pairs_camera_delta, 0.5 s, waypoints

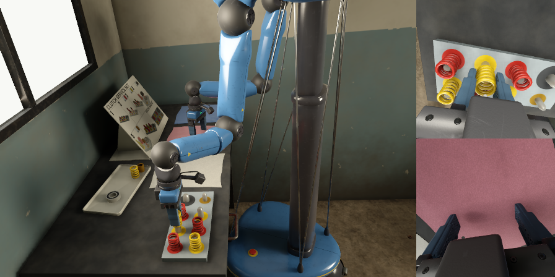R -46 -30 1568, 9 87 48, 44 -46 77, 94. L -97 240 987, 9 88 47, 8 -48 87, 31. Base. Camera 1545, -9 -87 -48

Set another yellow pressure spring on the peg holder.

R: position x=+0 y=+0 z=+0 | L: position x=+1 y=+11 z=+6 rotation rx=-0.1 ry=+0.0 rz=+0.1 grip=-6 | base forward=+0 left=+0 turn_left=+0.0
